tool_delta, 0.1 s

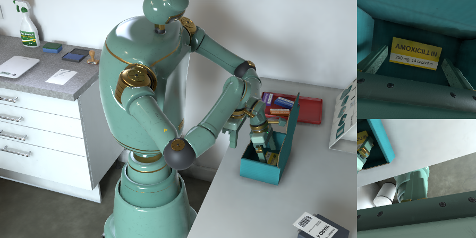R 169 941 1259, 0 100 0, -42 0 -91, 0. L 328 1111 1408, 32 94 -13, -40 1 -92, 110. Base. Camera 1153, -1 55 83, 100 2 0

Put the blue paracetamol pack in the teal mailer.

R500500500 L515494450500498500500 B500500500
